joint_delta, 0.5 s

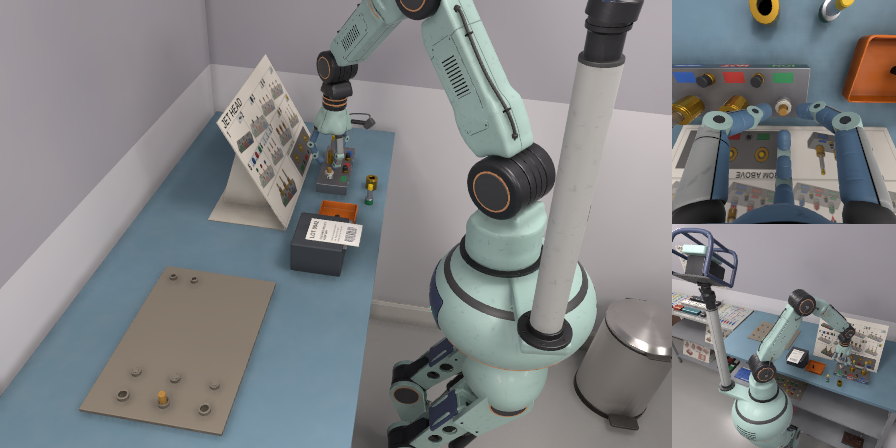R joints 42 28 105 8 41 -108, 350 -328 84, 1 -1 -100, 50 87 0, 33, tips 0 -25 146, 21 12 147, -21 12 147. Torso joints 282. Base. Camera 209 908 807, 7 -80 -60, -99 -13 6

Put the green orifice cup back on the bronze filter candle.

R529415650517440451503t500499500i501501500m498501500
